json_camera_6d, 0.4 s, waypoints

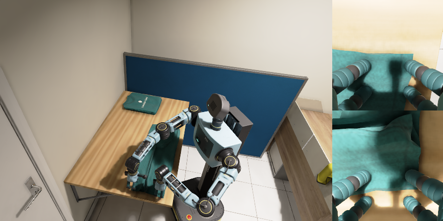R -220 493 1345, -8 78 63, -19 61 -77, 40, tips 19 -28 131, 19 28 131, -19 28 131, -19 -28 131. L -41 535 1317, -8 78 62, -19 60 -78, 39, tips 18 27 131, 19 -28 131, -19 -28 131, -19 28 131. Base. Camera 1259, 8 -78 -62
{"right": {"position": [-0.220, 0.493, 1.345], "rotation": [0.980, 0.174, -0.098, -0.185, 0.605, -0.774], "gripper": 0.040, "thumb": [0.019, -0.028, 0.131], "index": [0.019, 0.028, 0.131], "middle": [-0.019, 0.028, 0.131], "ring": [-0.019, -0.028, 0.131]}, "left": {"position": [-0.041, 0.535, 1.317], "rotation": [0.979, 0.177, -0.100, -0.188, 0.600, -0.778], "gripper": 0.039, "thumb": [0.018, 0.027, 0.131], "index": [0.019, -0.028, 0.131], "middle": [-0.019, -0.028, 0.131], "ring": [-0.019, 0.028, 0.131]}, "base": [0.000, 0.000, 0.000]}

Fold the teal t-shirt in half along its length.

{"right": {"position": [-0.219, 0.494, 1.348], "rotation": [0.980, 0.174, -0.098, -0.185, 0.605, -0.774], "gripper": 0.034, "thumb": [0.019, -0.023, 0.131], "index": [0.019, 0.025, 0.132], "middle": [-0.019, 0.023, 0.131], "ring": [-0.019, -0.023, 0.131]}, "left": {"position": [-0.041, 0.536, 1.319], "rotation": [0.979, 0.176, -0.100, -0.187, 0.600, -0.778], "gripper": 0.035, "thumb": [0.019, 0.024, 0.131], "index": [0.019, -0.024, 0.131], "middle": [-0.019, -0.023, 0.131], "ring": [-0.019, 0.023, 0.131]}, "base": [0.000, 0.000, 0.000]}
